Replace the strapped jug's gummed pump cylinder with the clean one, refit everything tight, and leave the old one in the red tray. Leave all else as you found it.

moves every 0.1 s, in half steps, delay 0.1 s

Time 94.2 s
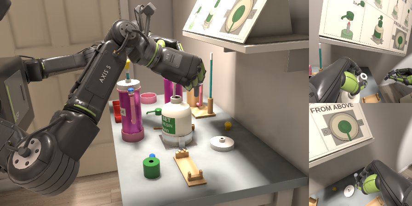C520 R525544413540567563585500447001t515536625i516557626m507545563r490543555l478542551e450559345 L513542455518552417402501479008t519470624i517438625m507454562r490457556l478458551e430551539

L498542501e496520506
L498538501500502500500
L498538501
L496536501
L496538501
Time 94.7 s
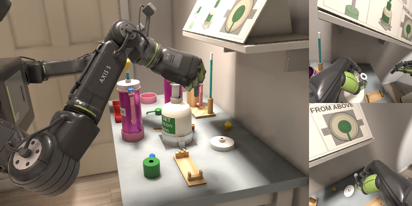C520 R525544413540567563585500447001t515536625i516557626m507545563r490543555l478542551e450559345 L514555455517552417402501480008t518470624i517438625m507454562r490457556l478458551e429557541

L496532501
L498524501
L498514501
L498510501
L496510501
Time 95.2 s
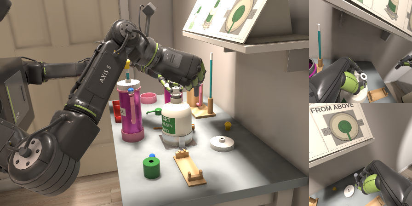C520 R525544413540567563585500447001t515536625i516557626m507545563r490543555l478542551e450559345 L514563455517552417402501480008t518470624i517438625m507454562r490457556l478458551e428562541

L496510501
L498506501
L498502501
hold
hold
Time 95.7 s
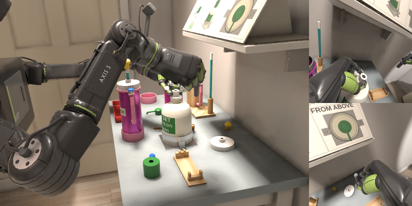C520 R524544413540567563585499447001t515536625i516557626m507545563r490543555l478542551e450559345 L513565455517552417402501480008t518470624i517438625m507454562r490457556l478458551e427563542

L498502501500498500500t501485496i501515495
L498502501500496500500t500495499i500505499
L498500501501498502500t500501500i500499500
L498502501501502502500t500503500i500497500
R497498508 Lt500505500i500495500
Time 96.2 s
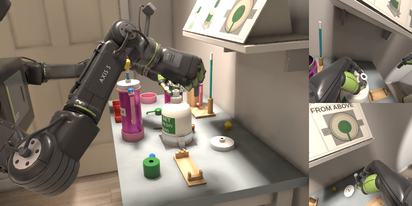C520 R524544413540567563585500447001t515536625i516557626m507545563r490543555l478542551e450559345 L514565455519552417402501479010t518471624i517437626m507454562r490457556l478458551e427563542

R493498520 L498498501500498500500t499515500i500484500m500501505r500501502l500502504
R486498546 L496490501t498512500i499486500m500501506r500502506l500501503
R479498574500502500500 L496482501t498508500i498491500m499500506r500501504l501502506
R473498596 L497468503m499500506r500501503l501500503
R471500608e535486574 L498458507m500501505r500500502l500500503
